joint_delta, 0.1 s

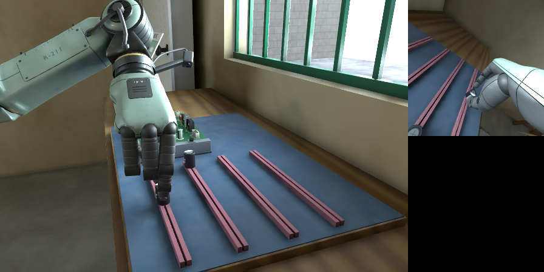R joints -3 13 103 -43 -109 72, 562 -109 65, 1 -5 -100, 7 -100 5, 17, tips 19 30 149, 20 82 150, 8 52 89, -13 48 79. Torso joints 696. Base. Camera 551 -527 291, 18 92 -35, 98 -19 -2

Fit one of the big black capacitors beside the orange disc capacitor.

R500497495502506506493t501506499i501493499m500500498r500500498
